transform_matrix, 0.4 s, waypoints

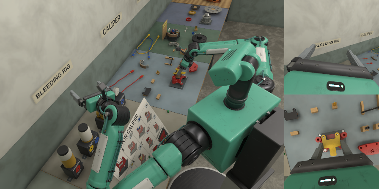R 619 -275 107, 33 18 -93, 49 -87 0, 59. L 444 437 499, 99 9 -7, 7 -97 -22, 110. Base. Camera -224 613 1099, 59 -39 -71, -60 -80 -6
right matrix: 0.807 0.492 0.327 0.619 0.456 -0.871 0.184 -0.275 0.375 0.000 -0.927 0.107; gripper: 0.059
left matrix: 0.089 0.069 0.994 0.444 -0.211 -0.974 0.086 0.437 0.973 -0.217 -0.072 0.499; gripper: 0.110
base: 0.000 0.000 0.000

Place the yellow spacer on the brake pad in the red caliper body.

right matrix: 0.807 0.492 0.326 0.618 0.456 -0.871 0.184 -0.275 0.375 0.000 -0.927 0.096; gripper: 0.049
left matrix: 0.088 0.069 0.994 0.444 -0.211 -0.974 0.086 0.437 0.973 -0.217 -0.071 0.499
